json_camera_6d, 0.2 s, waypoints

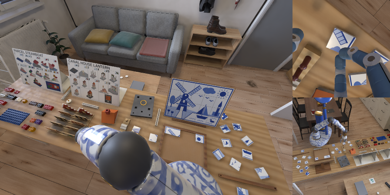R -240 303 676, 1 59 81, -99 -12 10, 40, tips 0 -71 147, 5 2 145, -7 2 147. Base. Head 45 54. Camera 789, 0 -59 -81
{"arm": {"position": [-0.240, 0.303, 0.676], "rotation": [-0.161, 0.799, -0.579, -0.987, -0.124, 0.104], "gripper": 0.040, "thumb": [0.000, -0.071, 0.147], "index": [0.005, 0.002, 0.145], "middle": [-0.007, 0.002, 0.147]}, "base": [0.000, 0.000, 0.000], "head": [0.785, 0.936]}

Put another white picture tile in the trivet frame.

{"arm": {"position": [-0.261, 0.318, 0.691], "rotation": [-0.120, 0.803, -0.584, -0.993, -0.093, 0.076], "gripper": 0.024, "thumb": [0.000, -0.071, 0.147], "index": [0.002, 0.000, 0.143], "middle": [-0.003, 0.002, 0.145]}, "base": [0.000, 0.000, 0.000], "head": [0.785, 0.936]}
